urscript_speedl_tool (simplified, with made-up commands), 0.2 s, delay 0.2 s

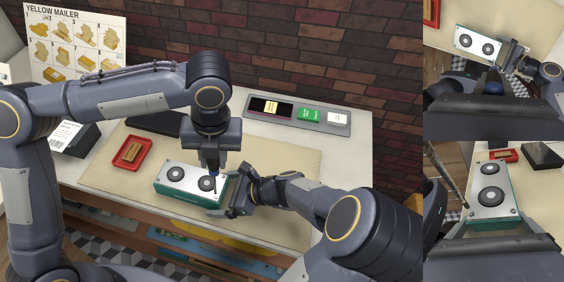R -13 716 372, -77 58 27, 33 0 94, 110. L -17 508 340, 0 100 0, 100 0 -8, 29. Base. Camera 1542, -3 79 61, 100 4 0

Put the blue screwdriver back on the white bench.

right: speedl(in_tool([0.007, 0.002, -0.103, 0.00, 0.00, 0.00]), a=5)
right: rq_move(0)
left: speedl(in_tool([0.008, 0.006, -0.055, -0.21, 0.04, -0.06]), a=5)
left: rq_move(255)
set_base([0.000, 0.000, 0.00])
